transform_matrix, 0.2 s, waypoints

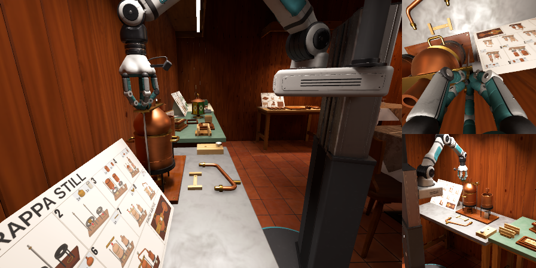R 570 350 362, 0 -1 -100, 72 70 -1, 9, tips 0 -18 147, 11 -2 144, 6 7 143, -5 10 144, -16 -2 146. Base. Camera 189 844 425, 33 -91 -26, -94 -34 -2
matrix: -0.696 0.718 -0.001 0.570 0.718 0.696 -0.010 0.350 -0.007 -0.008 -1.000 0.362; gripper: 0.009; thumb: 0.000 -0.018 0.147; index: 0.011 -0.002 0.144; middle: 0.006 0.007 0.143; ring: -0.005 0.010 0.144; little: -0.016 -0.002 0.146
base: 0.000 0.000 0.000

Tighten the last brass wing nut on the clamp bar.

matrix: -0.319 0.948 0.000 0.572 0.948 0.319 -0.002 0.351 -0.002 -0.001 -1.000 0.363; gripper: 0.016; thumb: 0.000 0.011 0.127; index: -0.018 0.006 0.120; middle: -0.013 -0.014 0.120; ring: 0.008 -0.016 0.121; little: 0.022 -0.002 0.116
